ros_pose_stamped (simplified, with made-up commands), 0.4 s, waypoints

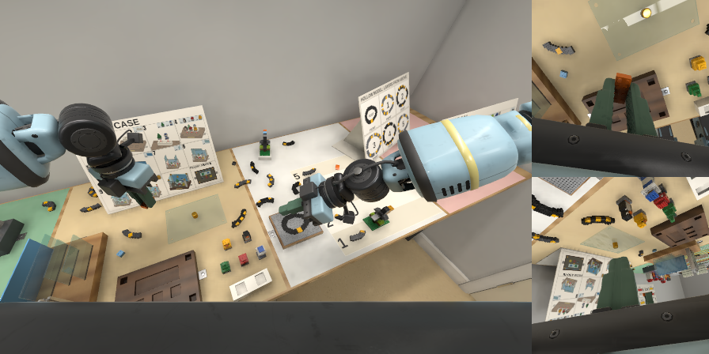R 412 -50 167, 9 73 -67, -99 12 0, 0. L 417 301 202, 0 1 -100, -25 -97 -1, 15. Base. Head 0 48. Camera 146 0 593, 67 0 -74, 0 -100 0
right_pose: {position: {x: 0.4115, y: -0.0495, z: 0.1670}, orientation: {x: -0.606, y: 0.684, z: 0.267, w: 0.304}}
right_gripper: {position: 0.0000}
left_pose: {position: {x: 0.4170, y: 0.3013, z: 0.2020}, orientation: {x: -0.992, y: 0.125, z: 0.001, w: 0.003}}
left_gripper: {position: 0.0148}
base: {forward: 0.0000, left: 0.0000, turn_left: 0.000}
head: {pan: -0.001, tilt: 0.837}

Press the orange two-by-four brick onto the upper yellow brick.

right_pose: {position: {x: 0.4115, y: -0.0496, z: 0.1672}, orientation: {x: -0.606, y: 0.684, z: 0.268, w: 0.304}}
right_gripper: {position: 0.0005}
left_pose: {position: {x: 0.4196, y: 0.1484, z: 0.2020}, orientation: {x: -0.967, y: 0.255, z: 0.001, w: 0.002}}
left_gripper: {position: 0.0005}
base: {forward: 0.0000, left: -0.0001, turn_left: 0.000}
